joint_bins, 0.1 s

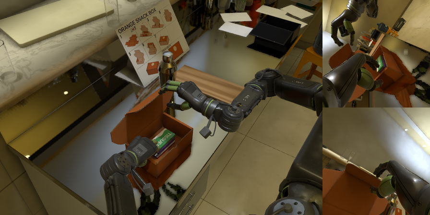R joints 66 26 -82 122 -24 -89 84, 535 -22 256, 85 8 -53, 53 -2 85, 36, tips 15 22 124, 24 75 125, 9 72 125, -10 40 62, -22 40 55. L joints 60 50 -65 93 116 -49 -78, 513 119 103, 31 -34 -88, 9 94 -33, 38, tips 14 -20 124, 24 -73 125, 6 -72 125, -10 -40 61, -22 -40 55. Torso joints 388. Base. Camera 74 590 911, 46 -58 -67, -79 -62 -1

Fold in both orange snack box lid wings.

130 143 133 133 147 142 136 96 128 128 128 128 128 128 128 128 128 128 128 129 128 128 128 131 129 129 125 132 125 138 98 129 127 128 128 129 128 128 128 128 128 128 129 128 128 128 127 128 128 128
